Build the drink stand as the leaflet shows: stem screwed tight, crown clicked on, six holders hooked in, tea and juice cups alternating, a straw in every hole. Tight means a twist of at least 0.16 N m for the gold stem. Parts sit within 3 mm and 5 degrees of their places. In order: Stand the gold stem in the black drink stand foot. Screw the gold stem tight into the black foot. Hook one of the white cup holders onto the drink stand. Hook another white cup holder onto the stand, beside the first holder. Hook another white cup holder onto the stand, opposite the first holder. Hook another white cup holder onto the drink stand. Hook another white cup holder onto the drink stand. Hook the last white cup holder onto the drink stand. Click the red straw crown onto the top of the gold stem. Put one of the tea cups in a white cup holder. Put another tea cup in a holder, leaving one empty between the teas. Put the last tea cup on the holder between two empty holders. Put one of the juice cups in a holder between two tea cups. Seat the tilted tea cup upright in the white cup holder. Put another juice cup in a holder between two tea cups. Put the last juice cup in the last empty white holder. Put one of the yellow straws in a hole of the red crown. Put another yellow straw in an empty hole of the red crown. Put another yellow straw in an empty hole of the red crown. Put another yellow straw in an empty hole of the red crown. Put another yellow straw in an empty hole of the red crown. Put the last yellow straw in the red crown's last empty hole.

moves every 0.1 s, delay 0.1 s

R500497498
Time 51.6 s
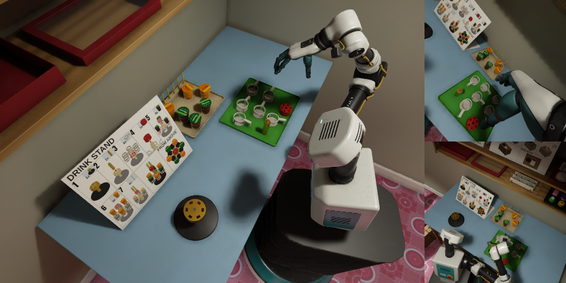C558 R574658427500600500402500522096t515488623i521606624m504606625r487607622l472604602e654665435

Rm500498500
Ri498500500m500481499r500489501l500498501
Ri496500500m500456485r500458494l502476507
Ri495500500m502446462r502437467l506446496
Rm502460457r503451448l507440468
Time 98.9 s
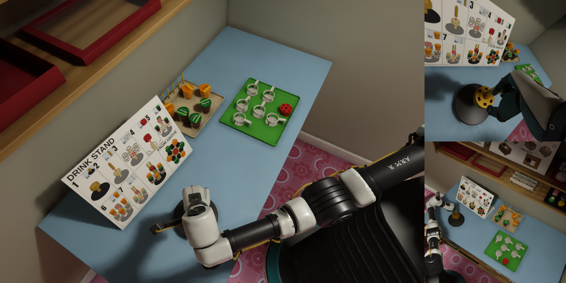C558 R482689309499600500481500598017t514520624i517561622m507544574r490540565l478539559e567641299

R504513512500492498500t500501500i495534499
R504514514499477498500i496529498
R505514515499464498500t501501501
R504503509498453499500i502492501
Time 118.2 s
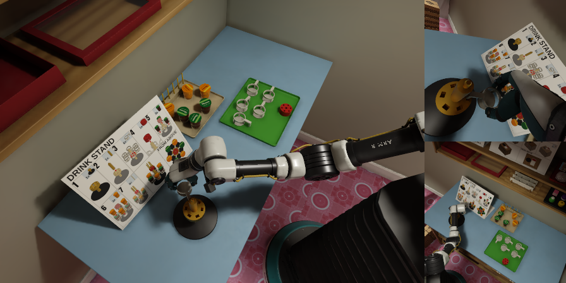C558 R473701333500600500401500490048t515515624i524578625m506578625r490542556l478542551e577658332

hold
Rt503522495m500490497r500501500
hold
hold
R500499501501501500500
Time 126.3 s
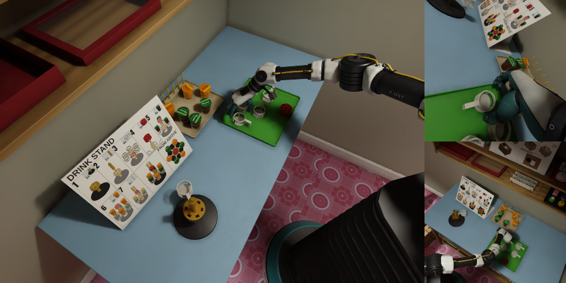C558 R530717427500600500404500471075t515502624i524592625m506592625r490540566l478539559e612631397

hold
R501504499t500506500i500495500m500495500
R501511499
R501515498t500506500i500495500m500495500
R501513498t500505500i500495500m500495500
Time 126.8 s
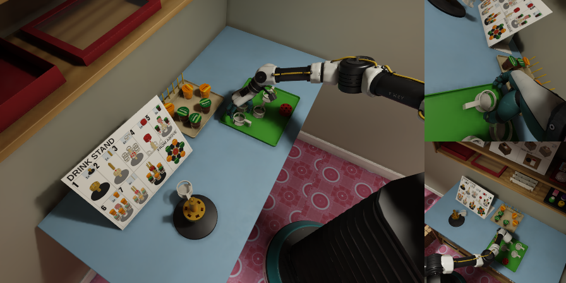C558 R530719427500600500404500471067t515506624i524588625m506589625r490540566l478539559e611634396

R501510498t500505500i500495500m500495500
R501507498t500505500i500495500m500495500
R501503498t500504500i500495500m500495500
Rt500504500i500495500m500496500
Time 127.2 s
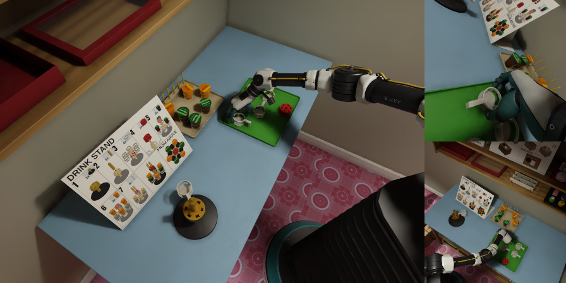C558 R530725427500600500404500471055t515512624i524582625m506583625r490540566l478539559e607638392

Rt500499500i499500500m500499500
R502497497t500508500i499497500m500498500r500500499
Rt501516498i499493499m500494499r500500497l501500497
Rt501523496i500489499m500491498
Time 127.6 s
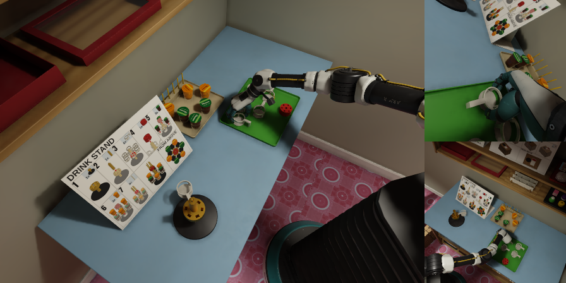C558 R530725427500600500404500471053t515512624i523581625m506581625r490540566l478539559e607639391

Rm500490498r500500497
Rt501522496i499487498m500488497r500500497l501501498
Rl501501498
R501491499m500488498r500500497l500500498
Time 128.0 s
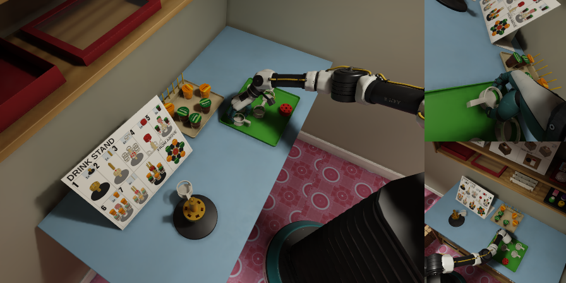C558 R530725427500600500404500471049t515516624i524579625m506580625r490540562l479539556e607639391

R501480498m500489498l500500498
R496471493501504500500r500501497l500500498
R489470482501509500500
R483477472500513500500r500501498l500501498
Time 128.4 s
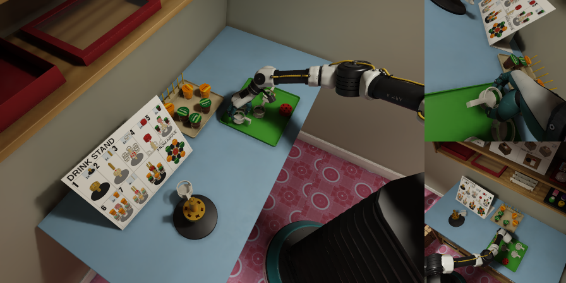C558 R529720427500600500404500472048t515515624i524579625m506579625r490540559l479540553e611634396

R479485467499515500500
R477492467499517500500
R475494466500518501500r499501499l500501499
R475493466500518501500
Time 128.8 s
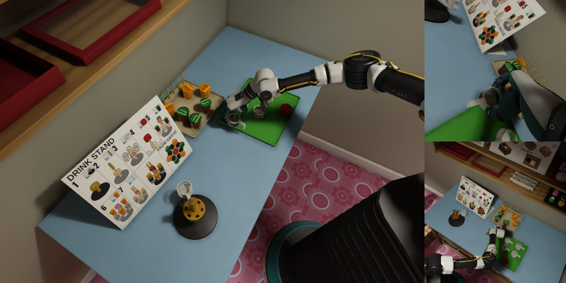C558 R522713416501600500400501491048t515515624i524579625m506579625r490541557l478541551e616631398

R475493464500519501500
R474492463501520500500
R474493460501521500500
R475492459501521500500
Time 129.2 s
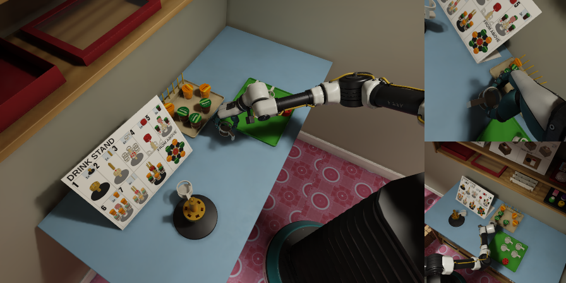C558 R512712402500600500401500517048t515515624i524579625m506579625r490542556l478542551e614646389

R478492458500520501500
R481491458501520501500
R484491457501520500500
R486491456501521500500
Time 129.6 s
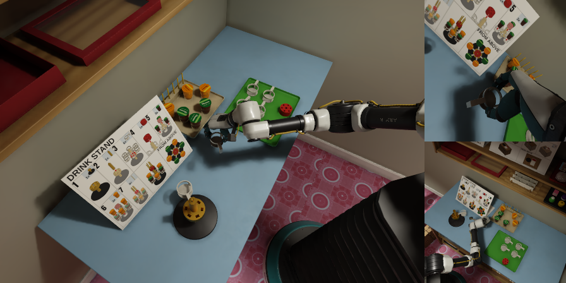C558 R502709386500600500410500544048t515515624i524579625m506579625r490542556l478542551e606660372

R488490455500521500500
R491490454500521500500
R493489454500520500500
R495489453501520500500
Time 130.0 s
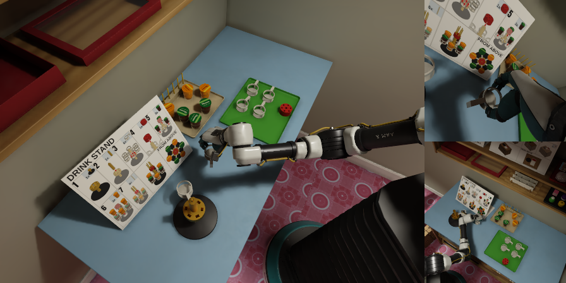C558 R497705368500600500427500568048t515515624i524579625m506579625r490542556l478542551e596667350

R496488452501520500500
R497489452500520499500
R498489454500519500500
R498489457500519500500
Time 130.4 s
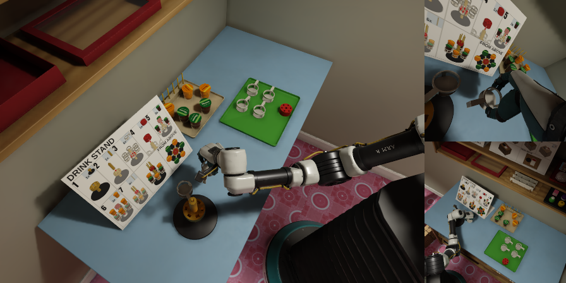C558 R495701349500600500448500586048t515515624i524579625m506579625r490542556l478542551e588667330

R499492463500516500500
R499495470500513500500
R500501480500508500500
R500505489500504500500t503522496i499489499r500501499
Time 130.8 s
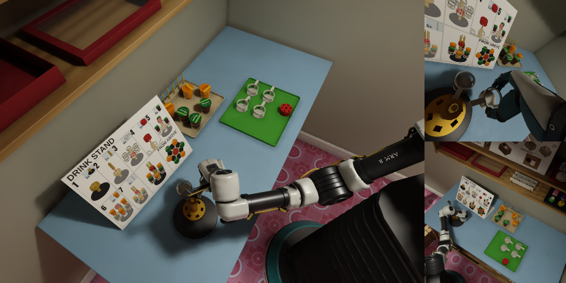C558 R494699334500600500469500595048t515515624i524579625m506579625r490542556l478542551e582663315

R501505496
hold
hold
hold
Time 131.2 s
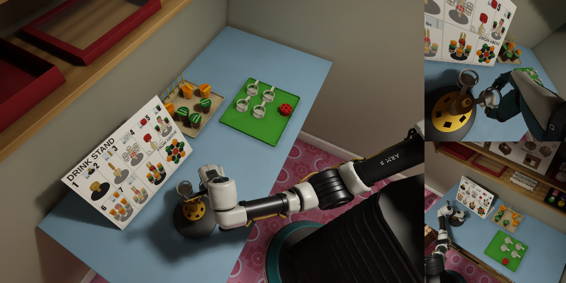C558 R494701332500600500472500596048t517515624i524579625m506579625r490543556l478542551e581662313

R501498499
hold
Rt500522496
hold
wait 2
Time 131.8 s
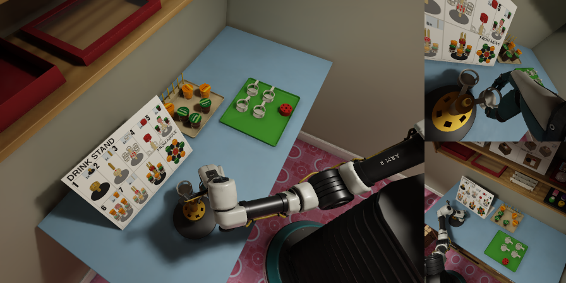C558 R494701332500600500472500596048t516515624i524579625m506579625r490543555l478542551e581662313

hold
R501498501
hold
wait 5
R503501500499501500500
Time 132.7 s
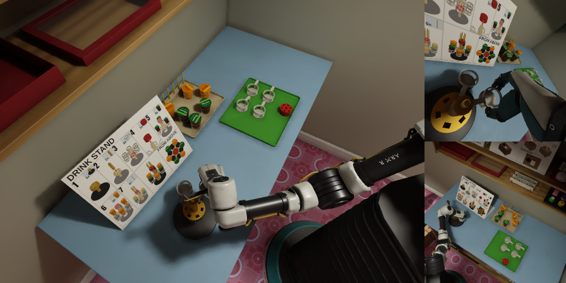C558 R494701332500600500472500596048t516515624i524579625m506579625r490543555l478542551e581662313

R504504501
R503505501
R502504500
R501503499
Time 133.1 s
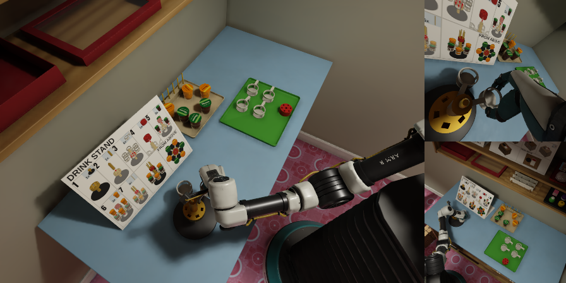C558 R494703332500600499473501596048t516515624i524579625m506579625r490543555l478542551e582662314

R501504499
R501504499
R501503499501500499500
hold
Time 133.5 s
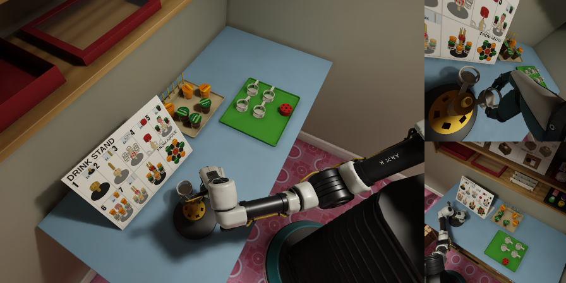C558 R494705332500600499473501596048t515515624i524579625m506579625r490543555l478542551e582662314

R501499500501500500500
hold
hold
hold
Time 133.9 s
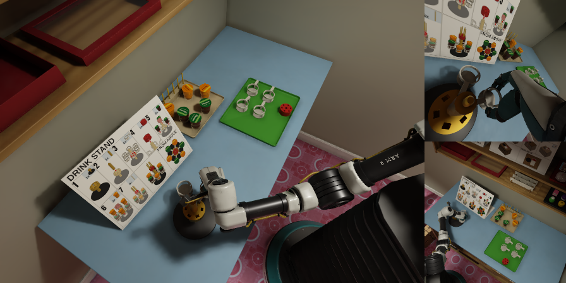C558 R494706332501600500473500596048t515515624i524579625m506579625r490543555l478542551e582662314

R501499500501500499500
R501501500503499499500
R501503499504499498500
R501505499504500498500
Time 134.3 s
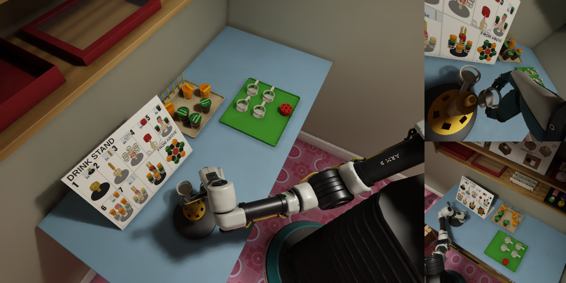C558 R494706332502600502472498596048t515515624i524578625m506579625r490543555l478542551e581662313

R500505499503500498500
R501505500503500498500
R501498500500500500500
R501497500500500500500
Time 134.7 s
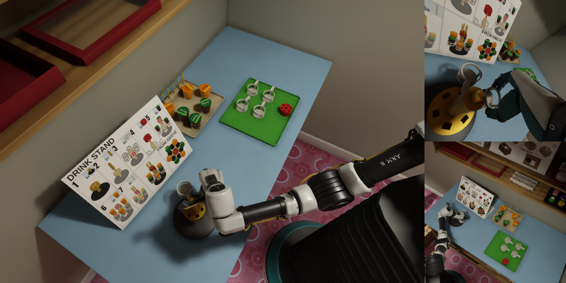C558 R494708332504600506472495596049t515515624i524579625m506579625r490543555l478542551e580660312

hold
hold
hold
hold
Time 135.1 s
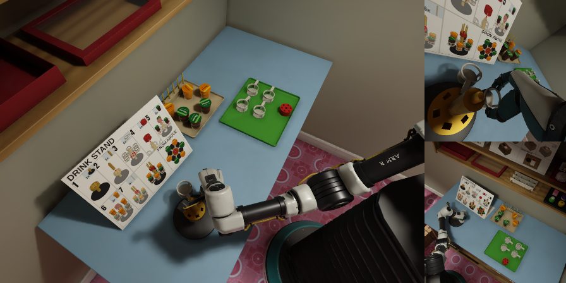C558 R494708332504600505472496596048t515515624i524578625m506579625r490543555l478542551e580660312

R499496501500504496500
R498494501498507492500
R498491501498506493500
R500492501
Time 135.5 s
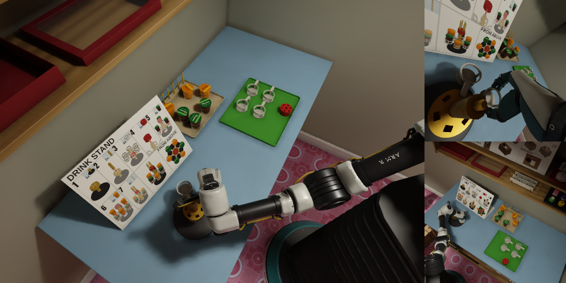C558 R494707332511599503477499597048t514515624i524578625m506579625r490543555l478542551e576657312

R501492501500501499500
R502491501t504523496
R502491501501501500500
R502491500502501499500
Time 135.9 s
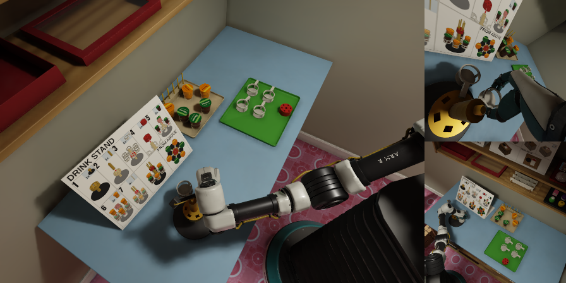C558 R494705332513599502478500598048t515514624i524577625m507578625r490543555l478542551e574655311

R501491500503501499500
R500491501503501499500
R501490501503500499500
R501488501
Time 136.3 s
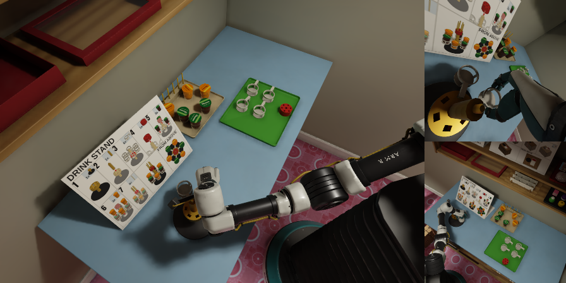C558 R494703332515599505478498598048t516514624i524577625m507578625r490543555l478542551e573654311

hold
R501495499500501500500
hold
hold
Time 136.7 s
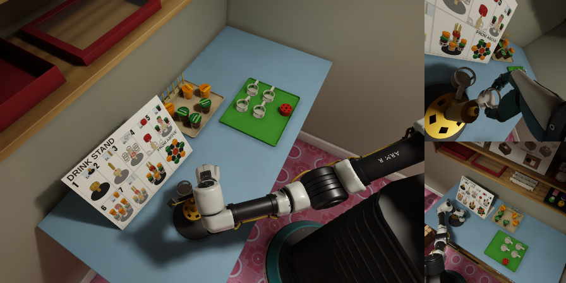C558 R494700333515599506479497598048t517514624i524578625m506578625r490543555l478542551e573653311

hold
hold
hold
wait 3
R502498500498497503500
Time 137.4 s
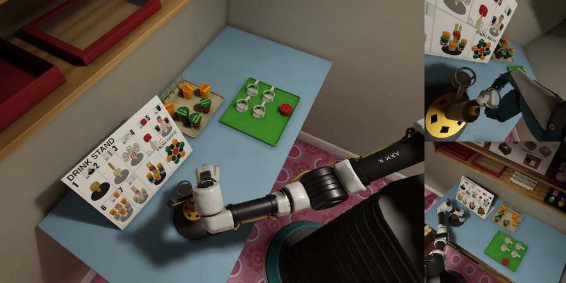C558 R494700332515599506479497598048t517514624i524578625m506578625r490543555l478542551e572653310

R503498500497495505500t500523496
R504498501496494507500
R503497500496494506500
R502498500497496504500
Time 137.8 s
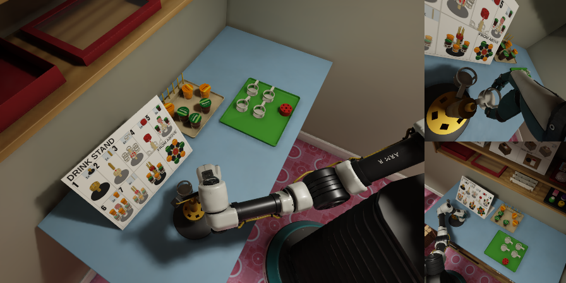C558 R494700332510599504474499597048t516514624i524578625m506578625r490543555l478542551e577657312

R501498499499498502500
hold
hold
hold
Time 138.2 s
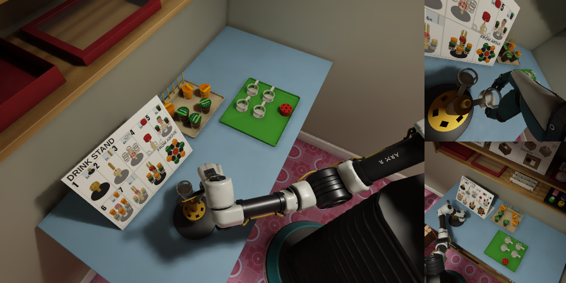C558 R494700332506600501470500595048t516514624i524578625m506578625r490543555l478542551e579660313

hold
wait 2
R501501499500502500500
R501504499500503500500
R501505499500503500500
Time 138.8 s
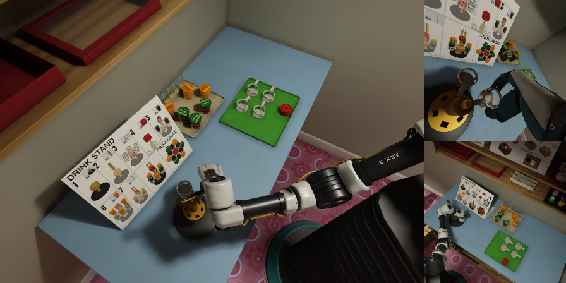C558 R494701332506600501472500596048t516514624i524578625m506578625r490543555l478542551e579660313

R501504499
R501504499
R501504499
R501504499501500500500
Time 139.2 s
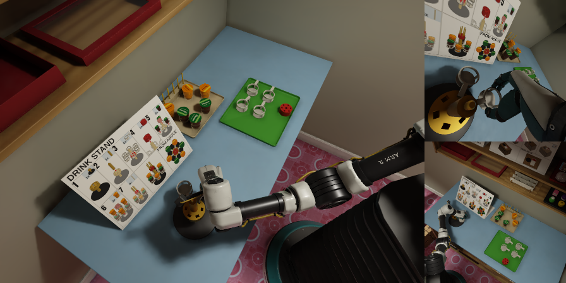C558 R494704332506600501474500596048t516514624i524578625m506578625r490543555l478542551e579659313

R501503499
R501501499501500500500
hold
hold
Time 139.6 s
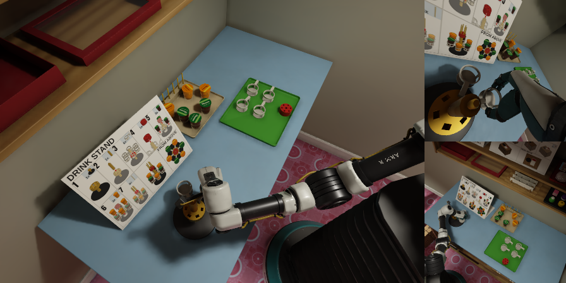C558 R494705332506600502473499596048t515515624i524578625m506578625r490543555l478542551e578659313

hold
R502500499502500499500
R501502499503500498500
R501504499504500498500
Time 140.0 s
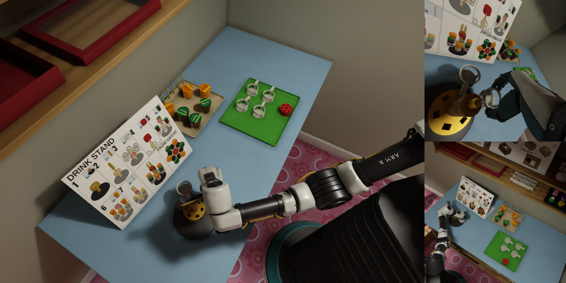C558 R494706332507600504473498596048t515515624i524578625m506578625r490543555l478542551e578659312

R501504499503500498500
R501505499503500498500
R501504500
R501503500502500499500
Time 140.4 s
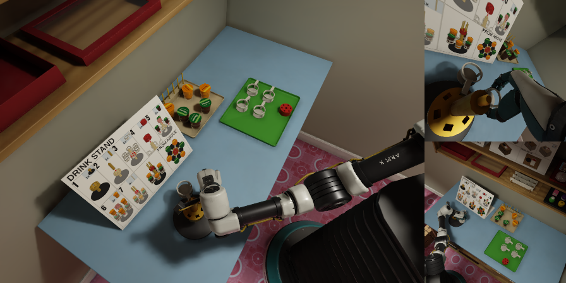C558 R494708332510599508473495596048t515515624i524578625m506578625r490543555l478542551e577657311

R502503500
hold
Rt503523496
hold
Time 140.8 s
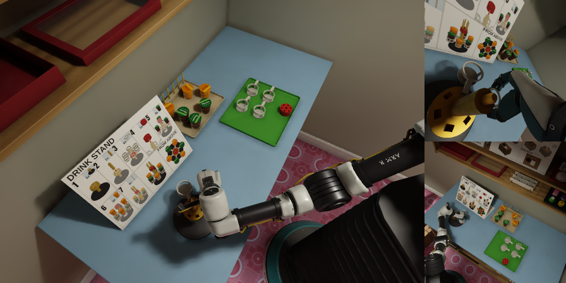C558 R494709332511599509473494596048t515515624i524578625m506579625r490543555l478542551e576657310

R501500500
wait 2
Rt502512499i499495500m500495499
R502501500t501500500i500499500m500499500
R502500500t500498500i500502500m500502500
Rt500496500i500504500m500504500
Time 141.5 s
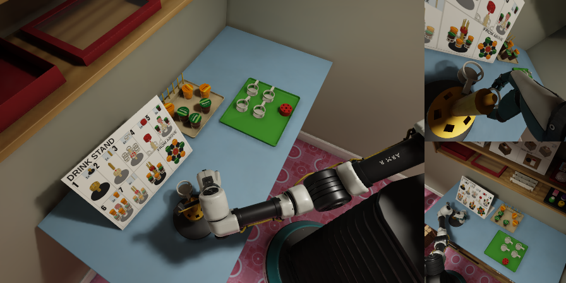C558 R494709332511599509473494596050t515514624i524578626m506579626r490543555l478542551e576656311

R501497499t500491500i500511500m500510500r500499502l500499501
R501494499t500487500i500513500m500511500r500498506l501497503
R502486501499499500500t500492500i500508500r500499504l501498505
R503479506498498500500r500499503
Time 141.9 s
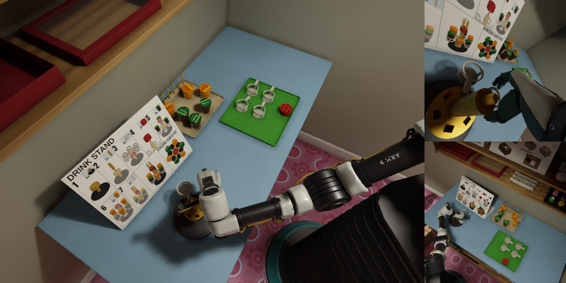C558 R494709332511599509473494596070t515504625i524589626m506589626r490541558l478540552e576656310

R506481522498495500500t500501500r500499505l500500502
R509489539498492501500l500501503
R513496552498489501500r500500504
R514498557498488501500l500500502
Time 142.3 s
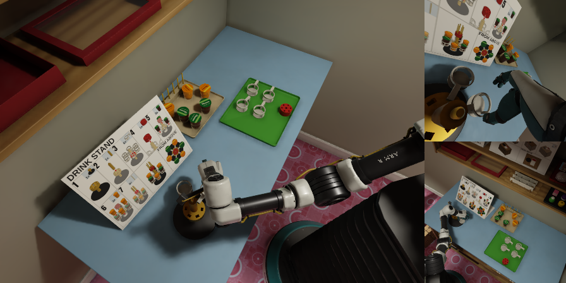C558 R496703340510599507467497594075t515501625i524592626m506592625r490540564l478539556e580661317

R514498557498488501500
R515498558498488501500l501500501
R515498557498487501500l501500501
R515499558498487501500
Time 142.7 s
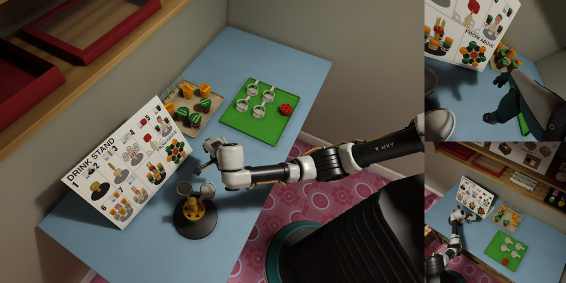C558 R501704363508600505452499588075t515502625i524592626m506592625r490540566l478540558e589667338

R516501557499488501500l500499501
R518502557499488501500
R520503555499488502500
R521503555499487502500
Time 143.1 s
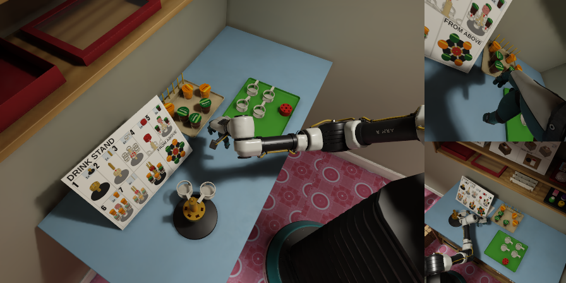C558 R507705386506600504437500578075t515502625i524592626m506592625r490540566l479539560e601664362

R523505554499488501500
R524506553499488501500
R525508552499488501500
R526509552498488501500
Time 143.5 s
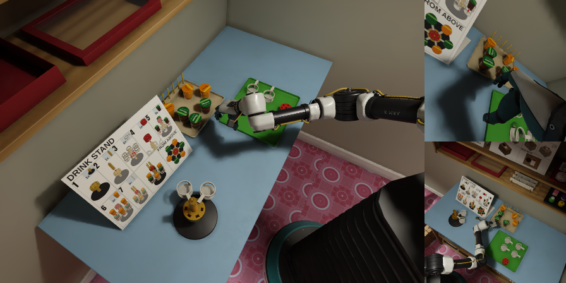C558 R515707408504600504425500566075t515502625i524592626m506592625r490540566l478539560e613650385

R526509551498488501500
R526509551498488501500
R525508550499488502500
R523507545499490502500
